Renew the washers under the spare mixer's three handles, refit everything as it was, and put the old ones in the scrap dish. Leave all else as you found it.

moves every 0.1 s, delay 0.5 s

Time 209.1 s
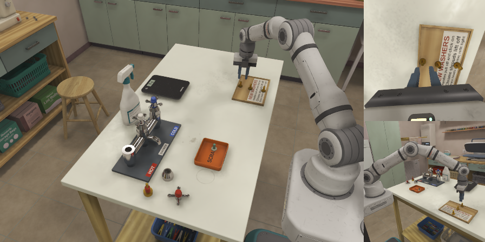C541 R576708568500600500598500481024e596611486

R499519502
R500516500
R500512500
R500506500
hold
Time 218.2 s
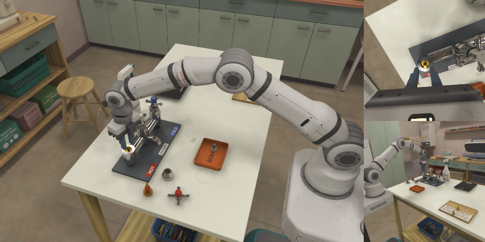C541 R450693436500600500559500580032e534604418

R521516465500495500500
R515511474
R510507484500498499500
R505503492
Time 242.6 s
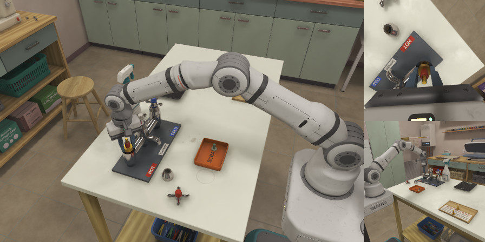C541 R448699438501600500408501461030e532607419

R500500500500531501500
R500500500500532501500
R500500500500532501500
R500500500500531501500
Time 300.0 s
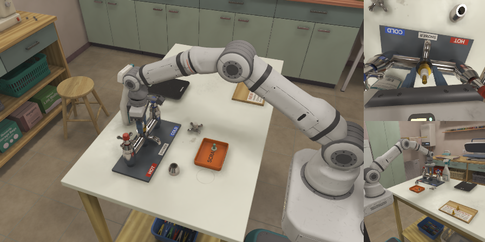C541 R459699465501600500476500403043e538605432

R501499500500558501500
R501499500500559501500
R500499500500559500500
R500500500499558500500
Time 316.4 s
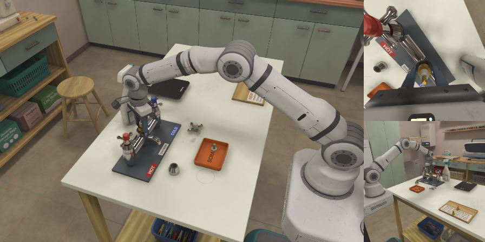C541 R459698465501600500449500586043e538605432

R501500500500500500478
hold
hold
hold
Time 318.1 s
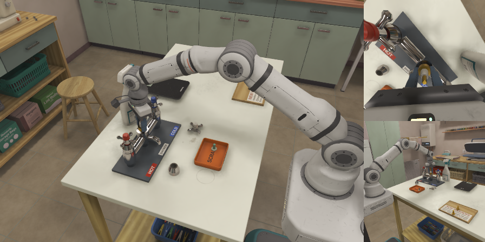C541 R459698465500600500439500579030e538605432

R500500500501442500500
R500500500501442500500
R500500500501441500500
R500500500501441501500
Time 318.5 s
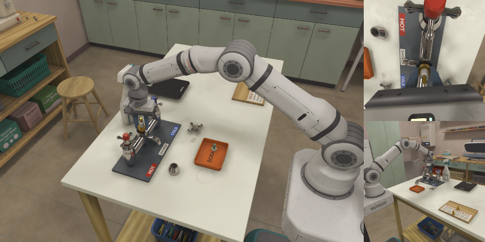C541 R459698465500600499400500508030e538605432

R499500500501441501500
R499500500501442501500
R499500500501442501500
R499500500501441501500
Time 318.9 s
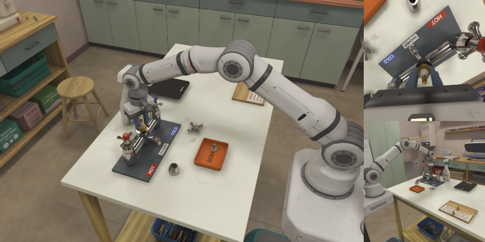C541 R459698465501600499427500431030e538605432

R499500500501441501500
R499500500501441501500
R499499500501442501500
R499499500501442501500
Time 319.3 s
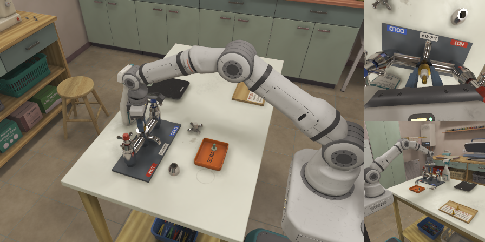C541 R459698465501600499502499400030e538605432

R499498500500441501500
R500498500500441501500
R500498500500442501500
R500498500500442501500
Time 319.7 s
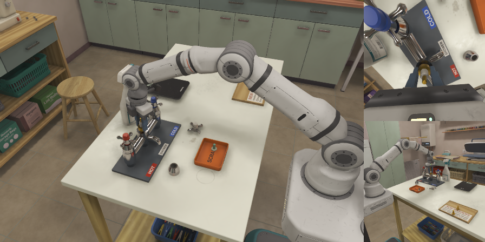C541 R459698465501600500576499435030e538605432

R500498500501449500500
R500498500501460500500
R500499499500476500500
R500499500500490500500
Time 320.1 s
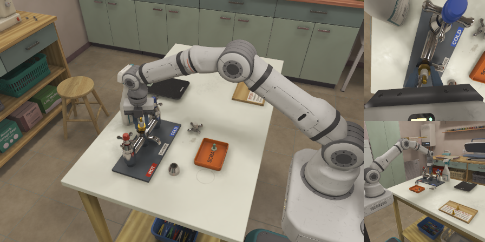C541 R459697465500600500599500513030e538605432

hold
hold
R501491500
R501481500
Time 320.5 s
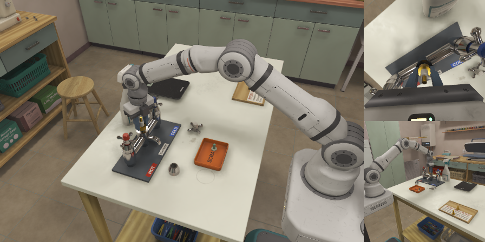C541 R458697465500600500571500571030e538604432

R505470498
R511467496500501500500
R523476491500502500500
R534490488500503500500
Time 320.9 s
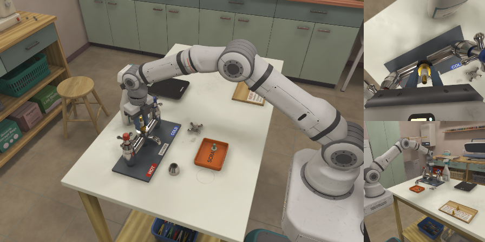C541 R458697465500600500568500574030e538604432

R541506485
R544518484499502499500
R543528483499502499500
R540533485500503500500
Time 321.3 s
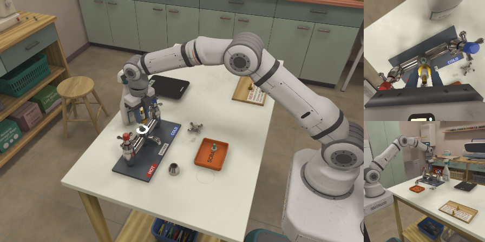C541 R461685464500600500568500573030e542598431

R536538486
R531541489500502500500
R522544492500502499500
R514544495
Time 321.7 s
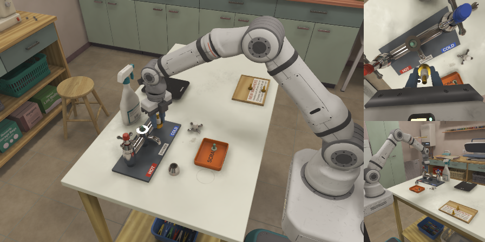C541 R478689458500600500571500571030e552586427

R507536497500501500500
R504526498
R502516499
R501511500
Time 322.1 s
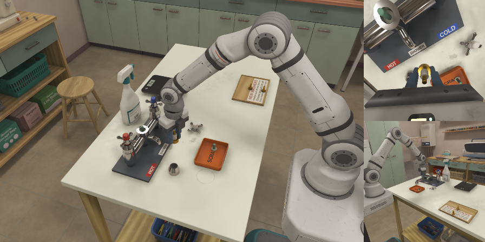C541 R492705452500600500573500568030e555583426

hold
R500501500
hold
hold
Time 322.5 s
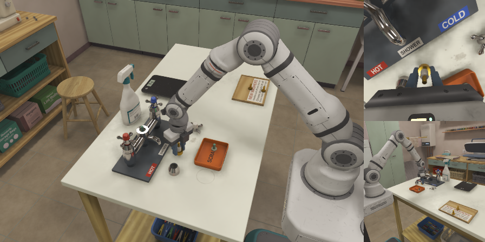C541 R495719451500600500574500567030e550589428

hold
R500500500500501500516
hold
hold
hold
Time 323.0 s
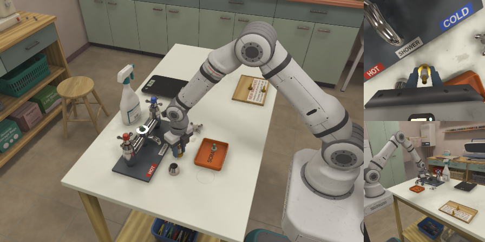C541 R495721451500600500574500567030e548590429

hold
hold
R500495500
R500486500
R499474502
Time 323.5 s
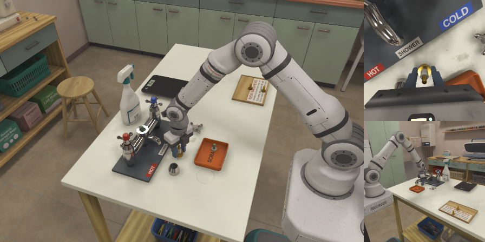C541 R495721451500600500575500567040e548590429

R497463505
R491458512500499500478
R483460522
R474468529
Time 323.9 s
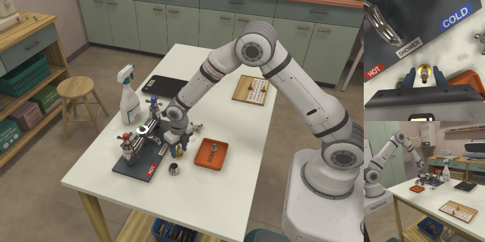C541 R495720451500600500575500567046e548590428

R465476531
R458482524
R453484514
R452485505
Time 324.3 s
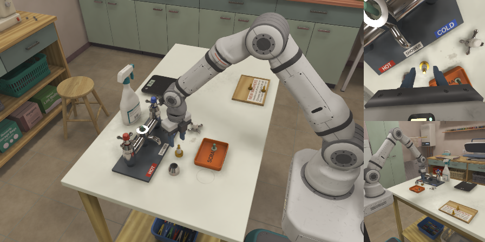C541 R493705454500600500574500567046e554584427

R456486498
R465489496
R476492496
R486496497
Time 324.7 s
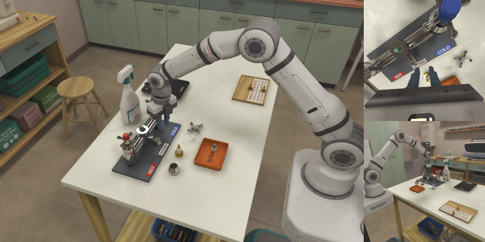C541 R478695466500600500574500567024e551589431

R494498499
hold
hold
R501500500
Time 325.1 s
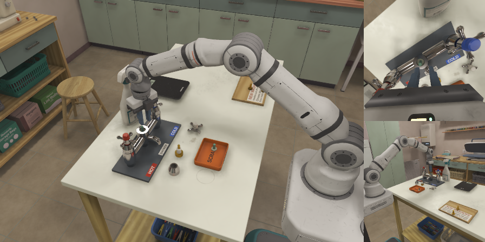C541 R461690466501600500574499567024e542599432

hold
hold
hold
R500506500
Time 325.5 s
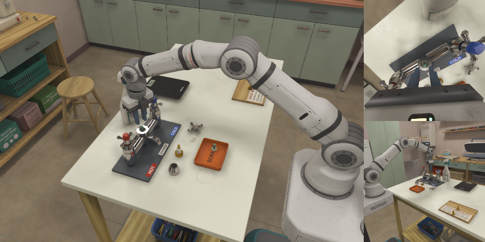C541 R458689465500600500574500567024e540602431

R500513500
R501519500499499500500
R501518500
R500515500
R500510500
R500506500
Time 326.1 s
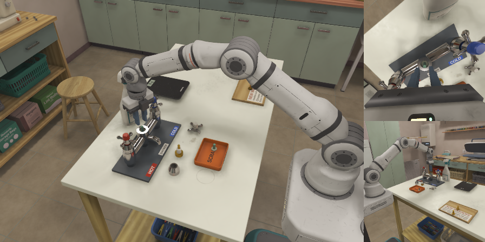C541 R458691465500600500574500567024e540602431

hold
hold
R500499500500500500483
hold
